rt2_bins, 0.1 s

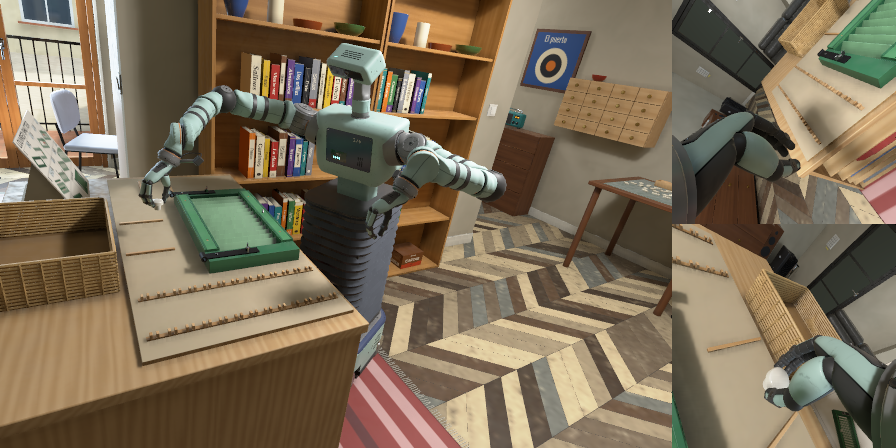R 702 -298 121, -1 0 -100, 100 -9 -1, 24, tips 13 20 104, 20 56 105, 5 57 105. L 545 324 188, 0 0 -100, -91 42 0, 12, tips 12 -27 104, 20 -51 105, 6 -52 105. Base. Camera 1408 642 600, -82 -41 -40, -50 86 13

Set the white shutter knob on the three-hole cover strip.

0 128 128 128 128 128 128 225 128 128 128 128 128 128 128 128 128 128 128 128 128 128 128 218 128 128 128 128 128 128 128 128 128 115 130 128
